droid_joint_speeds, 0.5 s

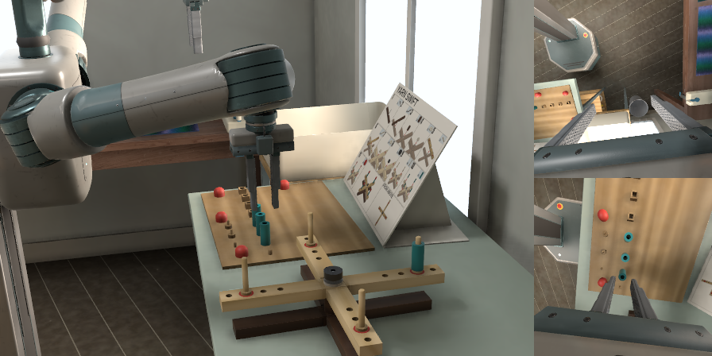R joints 108 33 -108 121 -81 76 -5, 495 -122 105, 0 -1 -100, 100 1 0, 35. L joints 2 118 13 103 121 -97 18, 425 542 344, 0 0 -100, 0 100 0, 128. Torso joints 623. Base. Camera 267 -1494 673, 16 93 -34, 98 -18 -4

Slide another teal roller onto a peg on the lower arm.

[-0.01, -0.01, 0.00, 0.00, -0.01, 0.00, 0.01, 0.73, 0.00, 0.00, 0.00, 0.00, 0.00, 0.00, 0.00, 0.00, 0.000, 0.000, 0.000, 0.000]
